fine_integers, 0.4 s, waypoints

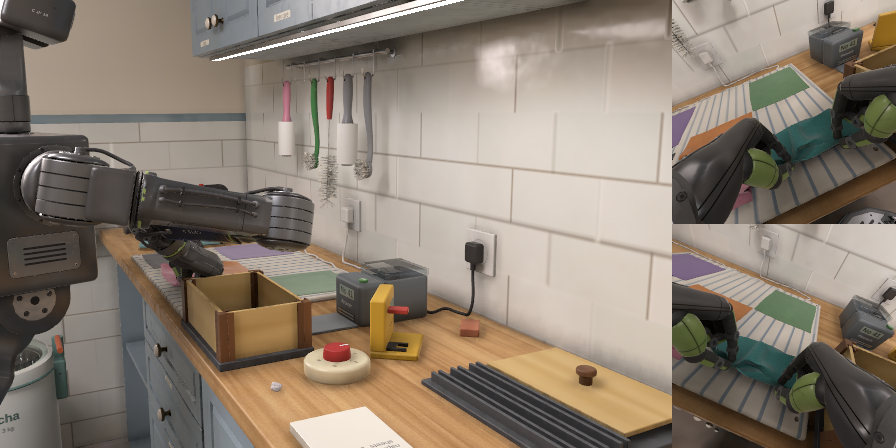R 351 -19 34, 10 32 -94, 96 -27 1, 0, tips 16 41 123, 16 56 124, 7 45 63, -10 43 56, -22 42 51. L 379 75 35, -9 -32 -94, -96 27 0, 0, tips 16 -40 124, 17 -55 125, 6 -45 63, -10 -43 56, -22 -42 51. Base. Camera -303 -1184 406, 65 74 -17, 75 -66 -1
35068,-1929,3380,-23193,-17604,-4055,0,1552,4095,12322,1624,5561,12426,680,4483,6338,-1025,4291,5607,-2192,4188,5100,37938,7507,3516,17207,-22769,2927,0,1597,-4004,12353,1681,-5475,12492,641,-4477,6341,-1000,-4290,5613,-2177,-4175,5112,0,0,0

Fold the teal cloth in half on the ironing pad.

35069,-1938,3391,-23192,-17603,-4056,1313,1546,2608,12405,1524,6692,12511,584,4374,7333,-1021,4088,6435,-2172,4031,5634,37938,7510,3524,17211,-22770,2919,1252,1465,-2666,12456,1436,-6693,12591,644,-4371,7340,-994,-4073,6155,-2071,-3935,5864,-5,12,2
